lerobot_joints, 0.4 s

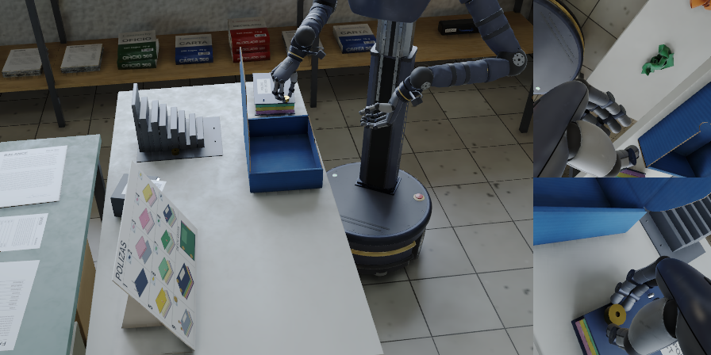R joints -39 11 0 134 -12 -64 37, 292 -279 868, 0 0 -100, 91 -41 0, 23, tips 14 27 124, 24 65 126, 6 65 125, -10 43 56, -22 42 51. L joints 8 42 -47 118 49 -52 157, 389 42 916, 33 -92 -21, 7 -20 98, 24, tips 15 -28 124, 21 -66 125, 4 -66 125, -12 -67 122, -28 -69 109. Torso joints 821. Base. Camera 2092 494 2046, -71 -34 -62, -42 91 -2
{"right_j1.pos": -38.7, "right_j2.pos": 11.5, "right_j3.pos": -0.3, "right_j4.pos": 134.2, "right_j5.pos": -12.5, "right_j6.pos": -64.2, "right_j7.pos": 36.6, "right_grip.pos": 23, "right_thumb_x.pos": 13.8, "right_thumb_y.pos": 27.1, "right_thumb_z.pos": 123.9, "right_index_x.pos": 24.4, "right_index_y.pos": 64.6, "right_index_z.pos": 125.9, "right_middle_x.pos": 6.3, "right_middle_y.pos": 64.6, "right_middle_z.pos": 125.4, "right_ring_x.pos": -10.3, "right_ring_y.pos": 43.0, "right_ring_z.pos": 55.6, "right_little_x.pos": -21.9, "right_little_y.pos": 41.6, "right_little_z.pos": 51.0, "left_j1.pos": 8.3, "left_j2.pos": 42.0, "left_j3.pos": -46.6, "left_j4.pos": 118.4, "left_j5.pos": 48.6, "left_j6.pos": -52.2, "left_j7.pos": 157.2, "left_grip.pos": 25, "left_thumb_x.pos": 15.3, "left_thumb_y.pos": -27.6, "left_thumb_z.pos": 123.9, "left_index_x.pos": 20.8, "left_index_y.pos": -66.4, "left_index_z.pos": 125.1, "left_middle_x.pos": 3.9, "left_middle_y.pos": -66.4, "left_middle_z.pos": 125.3, "left_ring_x.pos": -12.3, "left_ring_y.pos": -66.6, "left_ring_z.pos": 121.9, "left_little_x.pos": -27.9, "left_little_y.pos": -69.2, "left_little_z.pos": 108.7, "t1.pos": 821.5, "forward.pos": 0.0, "left.pos": 0.0, "turn_left.pos": 0.0}

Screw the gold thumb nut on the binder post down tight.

{"right_j1.pos": -41.6, "right_j2.pos": 37.9, "right_j3.pos": -0.3, "right_j4.pos": 131.7, "right_j5.pos": 15.7, "right_j6.pos": -49.1, "right_j7.pos": 19.3, "right_grip.pos": 36, "right_thumb_x.pos": 14.3, "right_thumb_y.pos": 22.6, "right_thumb_z.pos": 123.9, "right_index_x.pos": 24.2, "right_index_y.pos": 71.7, "right_index_z.pos": 125.9, "right_middle_x.pos": 6.3, "right_middle_y.pos": 71.1, "right_middle_z.pos": 125.4, "right_ring_x.pos": -10.3, "right_ring_y.pos": 40.8, "right_ring_z.pos": 61.5, "right_little_x.pos": -21.4, "right_little_y.pos": 40.0, "right_little_z.pos": 55.7, "left_j1.pos": 8.4, "left_j2.pos": 41.9, "left_j3.pos": -46.6, "left_j4.pos": 118.2, "left_j5.pos": 48.7, "left_j6.pos": -52.1, "left_j7.pos": 157.0, "left_grip.pos": 25, "left_thumb_x.pos": 15.4, "left_thumb_y.pos": -27.4, "left_thumb_z.pos": 124.0, "left_index_x.pos": 20.7, "left_index_y.pos": -66.5, "left_index_z.pos": 125.1, "left_middle_x.pos": 3.9, "left_middle_y.pos": -66.4, "left_middle_z.pos": 125.3, "left_ring_x.pos": -12.2, "left_ring_y.pos": -66.6, "left_ring_z.pos": 121.8, "left_little_x.pos": -28.0, "left_little_y.pos": -69.2, "left_little_z.pos": 108.7, "t1.pos": 821.6, "forward.pos": 0.0, "left.pos": -0.2, "turn_left.pos": 0.0}
